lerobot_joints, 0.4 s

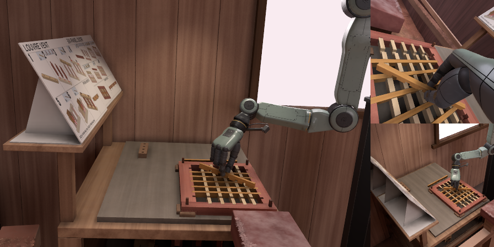R joints 17 -5 101 38 -74 -63, 509 15 81, 9 8 -99, 74 67 12, 0, tips 20 41 149, 22 68 150, 8 52 85, -13 49 76. Torso joints 772. Base. Camera 764 1267 592, -8 -96 -26, -100 7 5
{"j1.pos": 16.6, "j2.pos": -4.8, "j3.pos": 100.6, "j4.pos": 38.1, "j5.pos": -73.5, "j6.pos": -62.5, "grip.pos": 0, "thumb_x.pos": 19.7, "thumb_y.pos": 40.9, "thumb_z.pos": 148.5, "index_x.pos": 22.2, "index_y.pos": 67.7, "index_z.pos": 150.2, "middle_x.pos": 7.7, "middle_y.pos": 52.0, "middle_z.pos": 85.1, "ring_x.pos": -12.9, "ring_y.pos": 49.0, "ring_z.pos": 75.6, "t1.pos": 771.5, "forward.pos": 0.0, "left.pos": 0.0, "turn_left.pos": 0.0}

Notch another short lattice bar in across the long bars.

{"j1.pos": 10.0, "j2.pos": 0.4, "j3.pos": 95.1, "j4.pos": 41.1, "j5.pos": -80.0, "j6.pos": -70.1, "grip.pos": 0, "thumb_x.pos": 20.3, "thumb_y.pos": 43.7, "thumb_z.pos": 147.8, "index_x.pos": 22.6, "index_y.pos": 65.1, "index_z.pos": 149.4, "middle_x.pos": 7.7, "middle_y.pos": 52.0, "middle_z.pos": 84.9, "ring_x.pos": -13.0, "ring_y.pos": 49.0, "ring_z.pos": 75.5, "t1.pos": 771.5, "forward.pos": 0.1, "left.pos": 0.0, "turn_left.pos": 0.0}
